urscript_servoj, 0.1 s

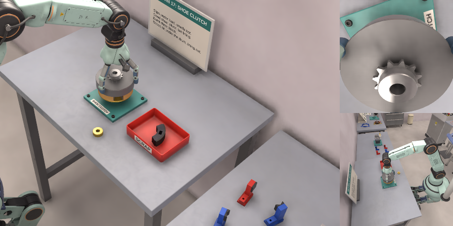R joints -7 14 89 -1 66 -142, 487 62 102, 0 1 -100, -86 50 1, 122, tips 0 -68 147, 61 35 147, -60 34 147. Torso joints 145. Base. Camera 37 -1048 1155, 37 60 -71, 88 -46 6
servoj([-0.1274, 0.2501, 1.5487, -0.0195, 1.1438, -2.4810])
rq_move(37)
set_thumb([0.000, -0.068, 0.147])
set_index([0.061, 0.035, 0.147])
set_middle([-0.060, 0.034, 0.147])
set_torso([0.145])
set_base([0.000, 0.000, 0.0000])

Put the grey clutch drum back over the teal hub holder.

servoj([-0.1273, 0.2547, 1.5602, -0.0198, 1.1260, -2.4805])
rq_move(63)
set_thumb([0.000, -0.018, 0.141])
set_index([-0.001, -0.003, 0.130])
set_middle([0.001, -0.003, 0.129])
set_base([0.000, 0.000, -0.0001])
